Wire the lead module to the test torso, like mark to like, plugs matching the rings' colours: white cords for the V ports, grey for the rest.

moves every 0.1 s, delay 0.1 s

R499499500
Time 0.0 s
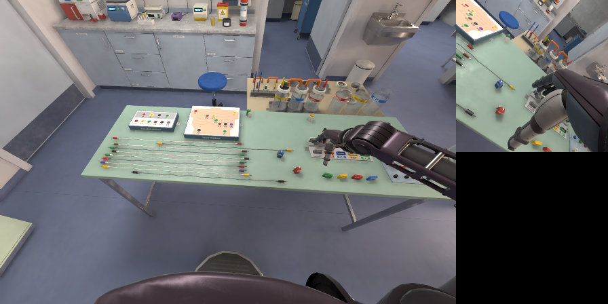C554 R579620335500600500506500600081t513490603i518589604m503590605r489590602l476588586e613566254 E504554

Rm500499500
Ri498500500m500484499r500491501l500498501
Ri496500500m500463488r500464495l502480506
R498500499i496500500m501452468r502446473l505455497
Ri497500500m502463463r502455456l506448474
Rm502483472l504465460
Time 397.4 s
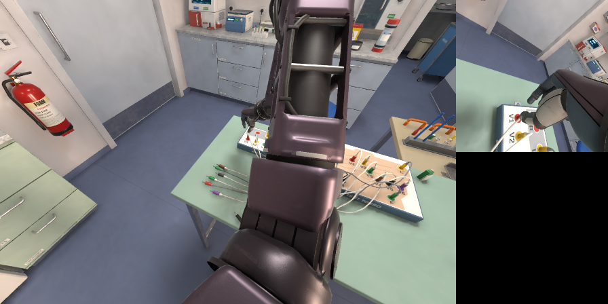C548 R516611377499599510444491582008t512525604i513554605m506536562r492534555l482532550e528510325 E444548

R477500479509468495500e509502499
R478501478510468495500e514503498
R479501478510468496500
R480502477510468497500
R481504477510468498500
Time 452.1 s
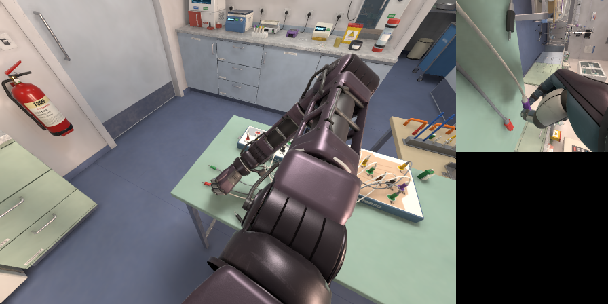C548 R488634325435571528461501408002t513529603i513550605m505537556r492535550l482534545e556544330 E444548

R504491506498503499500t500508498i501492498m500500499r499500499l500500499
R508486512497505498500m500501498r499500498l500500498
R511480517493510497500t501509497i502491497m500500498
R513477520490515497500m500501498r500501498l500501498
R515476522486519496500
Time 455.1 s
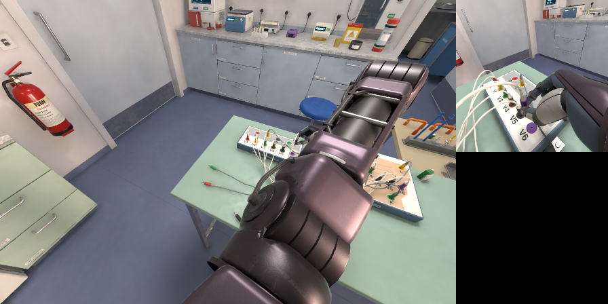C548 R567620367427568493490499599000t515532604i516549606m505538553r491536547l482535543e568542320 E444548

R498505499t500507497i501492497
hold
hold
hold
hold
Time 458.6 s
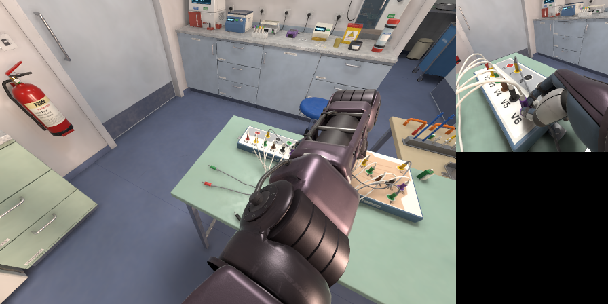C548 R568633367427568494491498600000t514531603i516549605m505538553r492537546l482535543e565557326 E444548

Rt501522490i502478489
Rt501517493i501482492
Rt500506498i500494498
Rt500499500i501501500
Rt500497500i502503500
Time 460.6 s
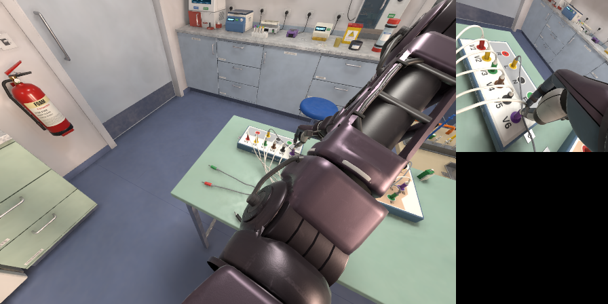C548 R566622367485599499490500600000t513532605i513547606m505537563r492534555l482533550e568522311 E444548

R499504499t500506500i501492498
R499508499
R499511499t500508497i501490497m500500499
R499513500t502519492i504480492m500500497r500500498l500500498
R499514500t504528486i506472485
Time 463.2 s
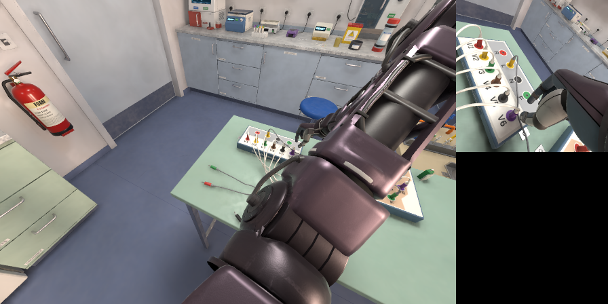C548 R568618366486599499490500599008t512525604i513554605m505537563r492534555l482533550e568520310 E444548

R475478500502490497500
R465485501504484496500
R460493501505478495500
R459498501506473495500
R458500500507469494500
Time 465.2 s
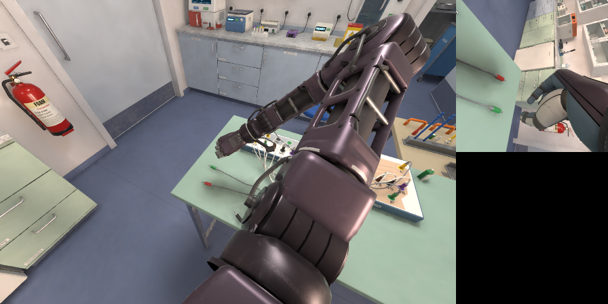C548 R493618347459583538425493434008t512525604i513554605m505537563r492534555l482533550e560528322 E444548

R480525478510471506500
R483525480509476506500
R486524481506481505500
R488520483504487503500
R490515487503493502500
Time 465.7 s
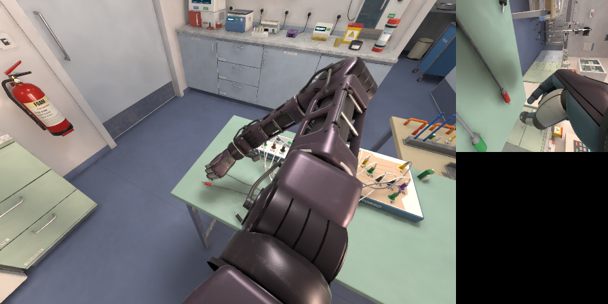C548 R483630336436572526462499407008t512525604i513554605m505537563r492534555l482533550e557545330 E444548

R494508492501497501500
R498503497
R500500499500500500500
hold
hold
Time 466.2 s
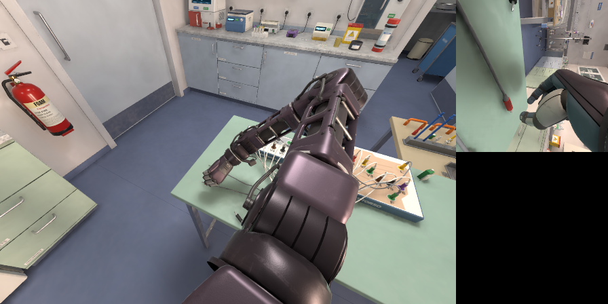C548 R481633333433571524467501406008t512525604i513554605m505537563r492534555l482533550e556550331 E444548

R498511502500499500500
R497522503
R497522502500499500500
R498516501
R500508499
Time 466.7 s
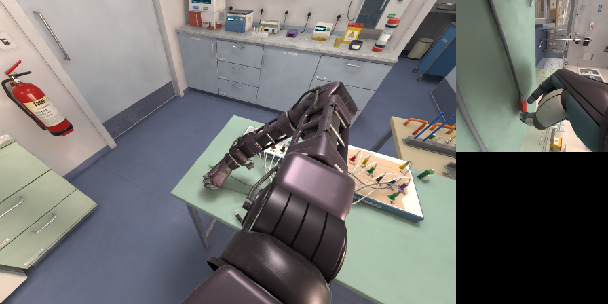C548 R480641334433570523468500405008t512525604i513554605m505537563r492534555l482533550e556558332 E444548

R500502499
hold
Rt500504500i500496500
hold
Rt501504500i501495500
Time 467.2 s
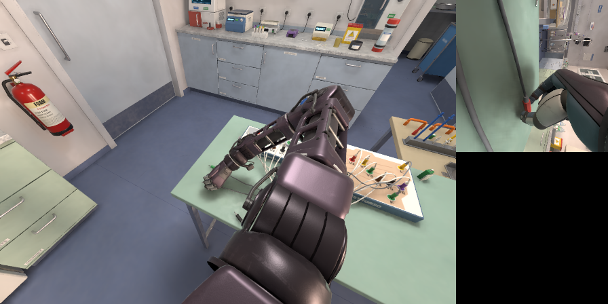C548 R480642335433570523468500405005t512527604i513553606m505537563r492534555l482533550e556560332 E444548

Rt500504500i501494500
Rt500504500i501493500
Rt500501500i501496499
Rt501504498i501492497m500500499
Rt501509496i502488495m500500497r500500497l501500498
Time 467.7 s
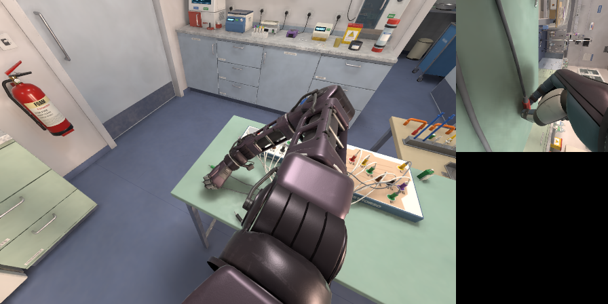C548 R480642335433570523468500405002t512529605i513551607m505537563r492534555l482533550e555560332 E444548

R499500500t501510496
R500495500t501510497i502488496m500500497
R500489500i502489496m500500497r500500498l501500498
R499481499t501507498i501493497r500500498
R499477499t501505499i501496499m500500497r500500498l500500498
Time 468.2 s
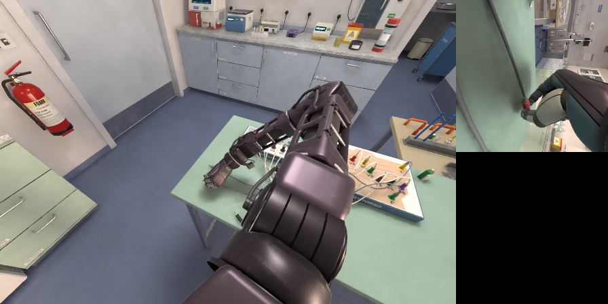C548 R480639334433571523468500405001t513529604i513549605m506537558r492534552l483533547e556557332 E444548

R499484499
R499494499r499501499l500501499
Rl500501500
hold
hold
hold
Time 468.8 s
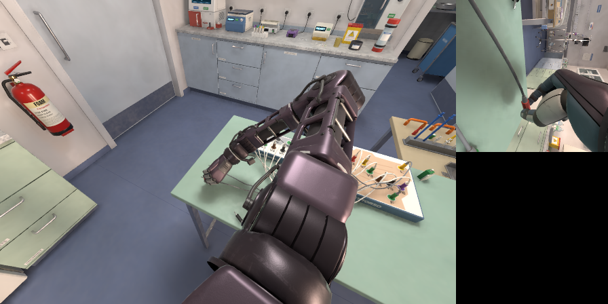C548 R480634334433570523468500405002t513529604i514550606m506537556r491535550l482534546e556552331 E444548

R502494504499502499500t501509497i501490497l500500499
R505488510497504498500t501510497i501489496m500501499r500501498
R507483515494508497500m500501498l500500498
R508480517492513496500t501511496l500501498
R510478519489518495500m500500498r500501498
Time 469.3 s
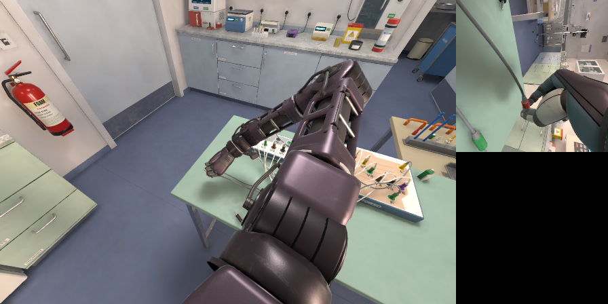C548 R483627341439575525457495410002t513529604i513549605m506538554r491536549l482534544e556544330 E444548

R511477520486522495500
R511477522484525495500
R512479523482527495500
R513481524481527496500
R514483525481527497500
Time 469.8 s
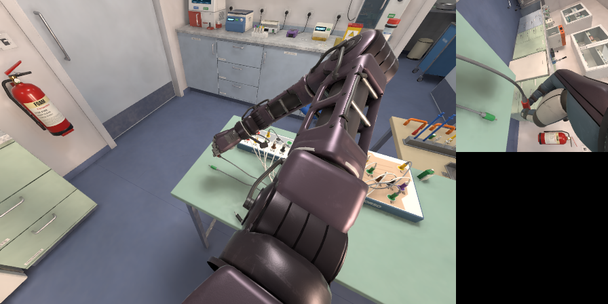C548 R490617352456587524424478439001t513530604i513549606m506538553r491536547l482535543e557534327 E444548

R515486526481528498500
R517489526481528499500
R518492527481527500500e495494501
R519494527481527501500t501512496i502488496m500500499e494497503
R519496527481527502500t501510497i502490497l500501499
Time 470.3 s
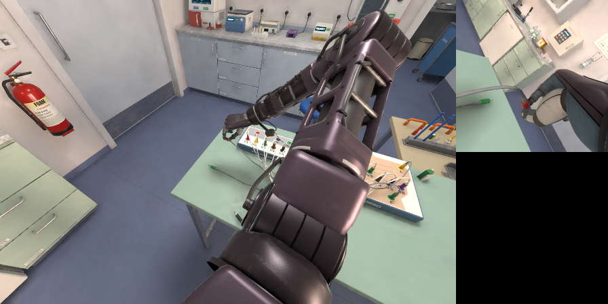C548 R500611366467594510406468495001t513530604i513549606m506538553r491536547l482535543e555528326 E444548

R520498527481527503500t501512496i502488496
R522500527481528504500t501510497i502489496
R521500526482527505500t501512496
R522500525482527506500t502514495i502486495
R522500525482527507500t502517494i502485494
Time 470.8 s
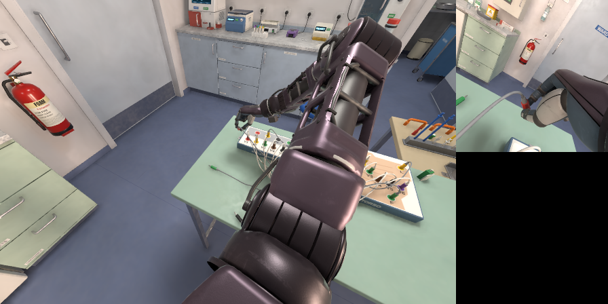C548 R511611380461592493421470553001t512529604i514548606m506538552r491536547l481536542e554530327 E444548

R523501524483527508500t503519493i503483493
R525501523483527509500t503521492i504481492
R526500521483528510500t503522491i504479490
R527501519484527510500i503478490
R527504517486525510500
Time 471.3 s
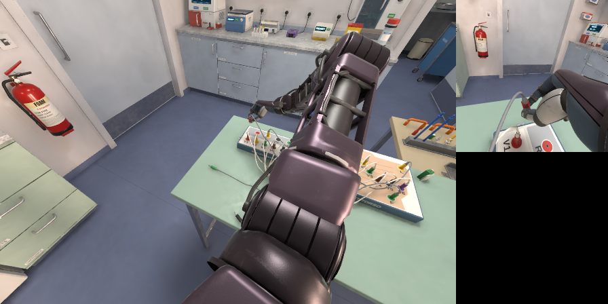C548 R525611393441580490463484592000t512530604i513548606m506538552r491536547l481536542e554535329 E444548

R525508515489521509500
R518514510492517508500
R510519505494513506500
R504520502496508503500t504519492i503482492
R501518500498504501500t503513496i501488496
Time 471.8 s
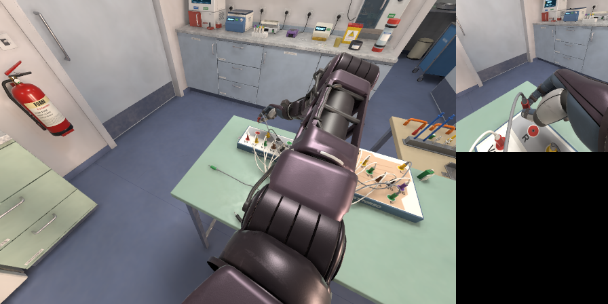C548 R535618400427569498496499600000t512530604i513548606m506538552r491536547l481536542e556545330 E444548

R499514499t503510497i502491497
R499509499
R499505499i502490496
hold
hold
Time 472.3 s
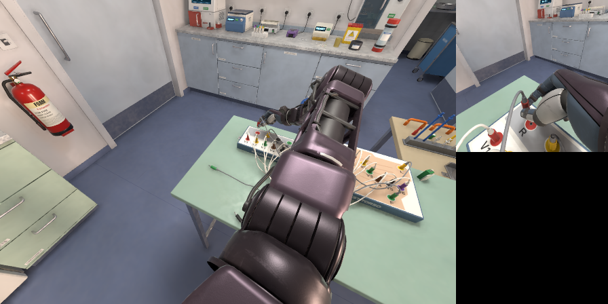C548 R535623400427569499498500600001t513529604i514549606m506538552r491536547l481536542e556549331 E444548

hold
R500507499
R501514499
R501514498
R500510498
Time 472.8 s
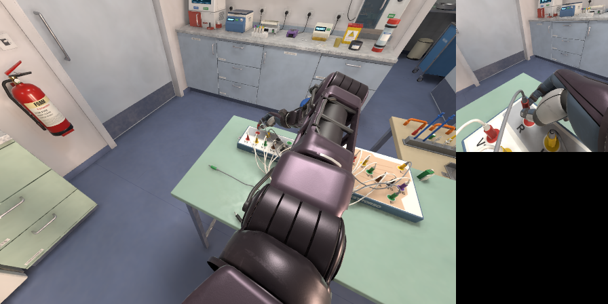C548 R535627400427568499498500600001t514529604i514549605m506538552r491536547l481536542e557552331 E444548

R499506499500500500500
R499504499
R499503499
R499503499
hold
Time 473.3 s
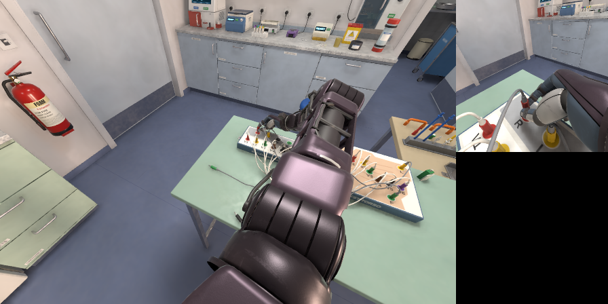C548 R535630400427568499498500600001t514529604i514549605m506538552r491536547l481536542e557556331 E444548

hold
hold
Rt500511496
hold
hold
R499502499
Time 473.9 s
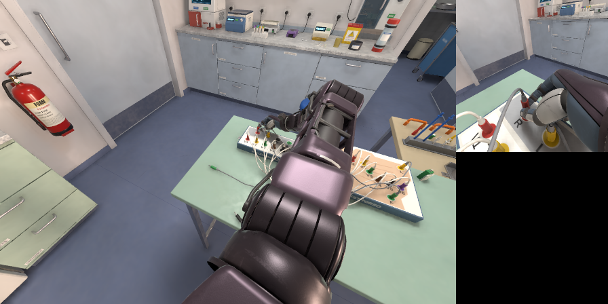C548 R535631400427568499498500600001t514530604i514549605m506538552r491536547l481536542e557556331 E444548

hold
R499502499t500513496i502488496
Rt500515495i502486495
Rt500517493i502484493
Rt500519492i502481492
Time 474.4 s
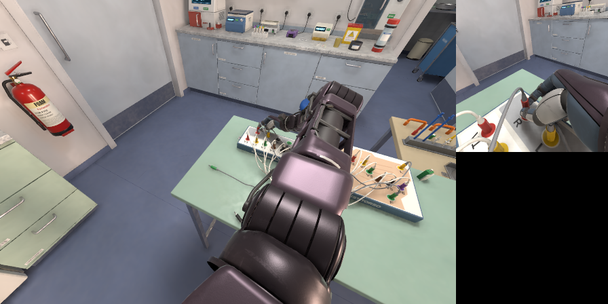C548 R536631400427568499498499600001t515530604i514549606m506538552r491536547l481536542e557557331 E444548

R498502499t501522490i504478490
R498504498
R498505499t500521491
R498507499
R499507498
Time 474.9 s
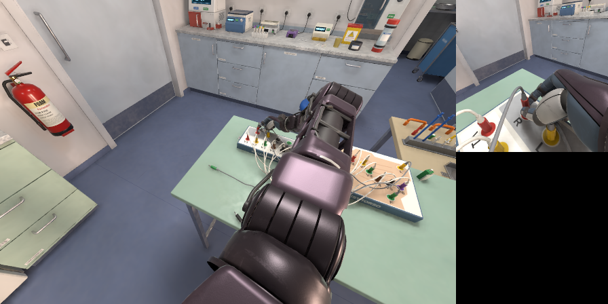C548 R535632400427568499498499600000t515531604i514549606m506538552r491536547l481536542e557558331 E444548

R499505499
R498505499
hold
hold
R498506498t501522490i505475488
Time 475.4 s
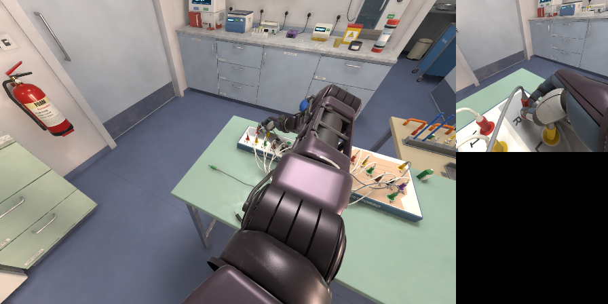C548 R536632400427568499498499600000t515531604i514549606m506538552r491536547l481536542e557559331 E444548

Rt501524489i505474487
R498508498
R498510498
hold
hold
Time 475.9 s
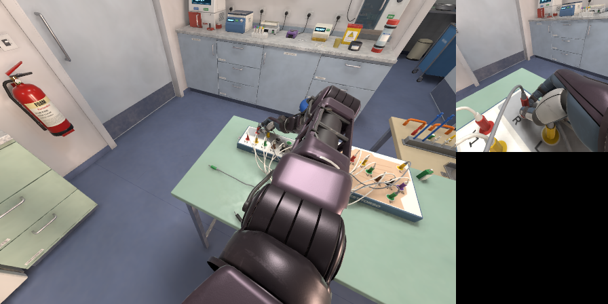C548 R536633401427568499498499600000t517531604i513548605m506538552r491536547l481536542e557559332 E444548

hold
R497504498
R497500498
Rt499518492i504481491m500500502r500500501l501499502
R498501498t497505498i501494497m500499504r500499503l501497503
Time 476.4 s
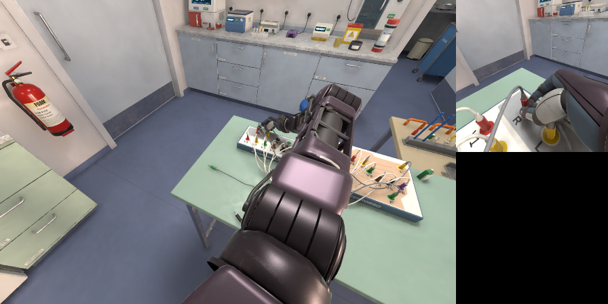C548 R535632400427568499498499600000t516531604i513548605m506538552r491536547l481536542e557558331 E444548

Rt497495500i500504500m500499508r500498507l500499505
Rt497494500i500505500m500499505r500498504l501499506
Rt496494500i499505500
R498498499500500499500m500500502r500500502l501499502
R497492499500500493500i499501500l500500501
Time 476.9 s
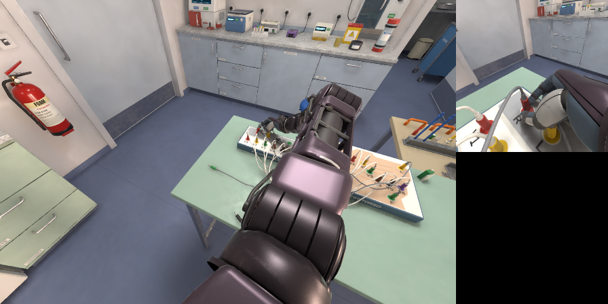C548 R535633399427569499498500600008t512525604i513553605m506536559r492534553l482533549e557558331 E444548

R497487499501500486500
R496484498501500482500t501501500m499500502r500500502
R496484498500500481500i500499500
R497484498500500481500
R497485498500500482500t501504500i501495500
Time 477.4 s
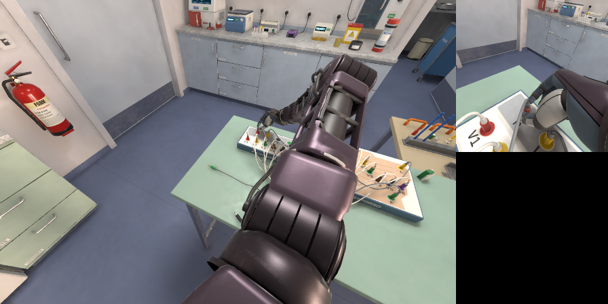C548 R535627399449586499498500600008t512524604i513554605m505536562r492534555l482533550e556544331 E444548

R496487498501500482500
R496491499501500482500i500495500
R496494499500500482500t500503500i500495500
R497498498500500483500t500503500i500495500
R497500498500500489500i501495500
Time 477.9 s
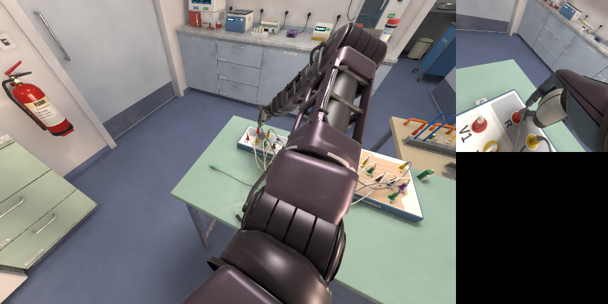C548 R534622399480598500498500600001t513529604i513548606m505536562r492534556l482533550e551532330 E444548

R498501499t500503500i501495499
R500504499t500503500i501495499
R500507498t500504500i501495499
R499510498t500505500
R499513498t500502500i499500500
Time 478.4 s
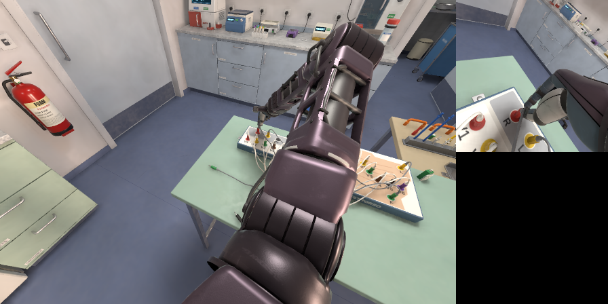C548 R534623400486599501498499600000t513530605i514542605m505536562r492534556l482533550e550532330 E444548

R500516499t501513496i501490496m500500499r500500499l500500499
R500518499t503526490i504481490m501500497r500500497l500500498
R500517499t504535484i505477485
Ri505478486m500500497l501500498
Rm500500497r500500498l501501498
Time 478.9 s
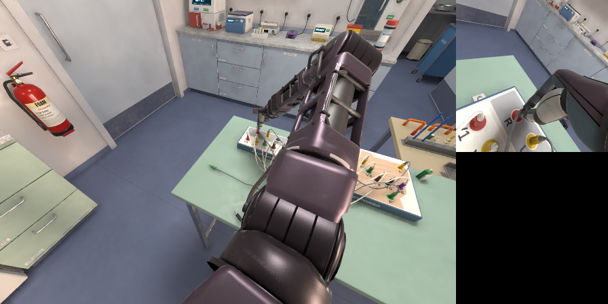C548 R534625401486599501498498600000t512528606i515538604m506536559r492534553l482533548e552535332 E444548

Rr500500498
Rm500500497r500500498l500500498
Rr500500498l500500498
R500507497m500500497r500500498
R500502497t504533485
R499501497t503525490i503485492m500500501r500500501
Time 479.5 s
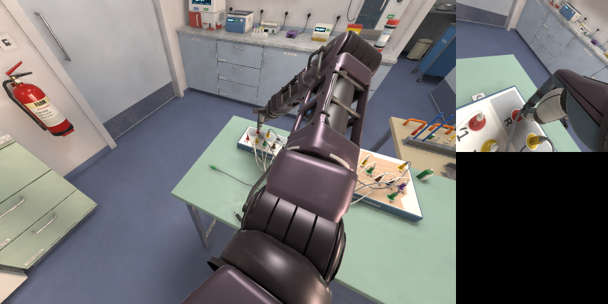C548 R534625400486599501498499600000t512529606i515538604m505536555r492534550l482534545e551535331 E444548

Rt501509496i500502499m500500505r500500503l501499502
Rt500498498i498514501m500500507l500499505
Rt501496499i498516501
Rt502494499i498516501m500501504r500500502
Rt501495500m500500502
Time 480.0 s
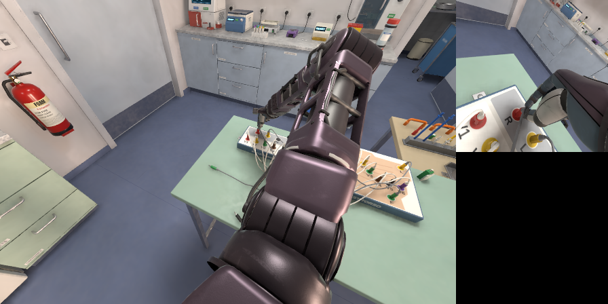C548 R534625399486599500498500600001t512529604i514547604m505536560r492534552l482533549e551534330 E444548

Rt500498500i499502500m500500501r500500502
R500498499t500500501i500498501r500500502
R502492498
R504486498t500501500
R503489498
